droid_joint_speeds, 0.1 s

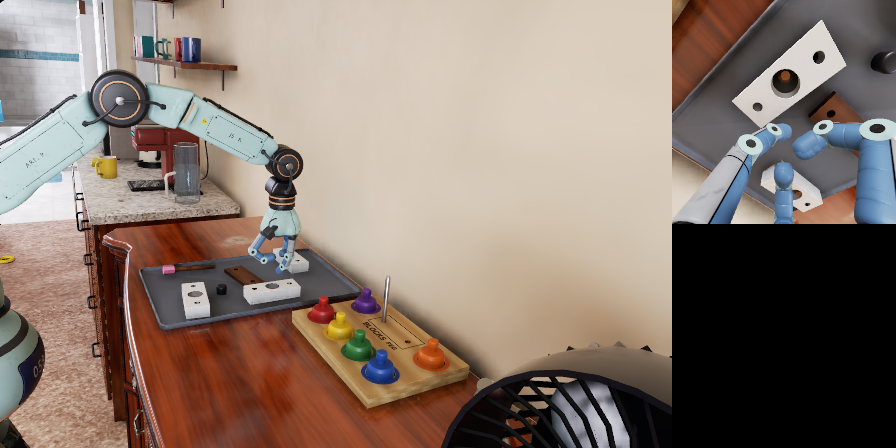R joints -5 40 73 -1 62 -116, 599 57 1015, 0 0 -100, -53 85 0, 9, tips 0 1 146, 16 9 110, -16 9 109. Torso joints 308. Base. Camera 381 -1034 1480, 29 91 -30, 96 -29 6

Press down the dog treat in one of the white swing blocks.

[0.15, -0.17, 0.31, 0.02, -0.15, -0.16, 0.93, 0.000, 0.000, 0.000, 0.000, 0.000, 0.000, 0.000, 0.000, 0.000, 0.000, 0.000, 0.000, 0.00]
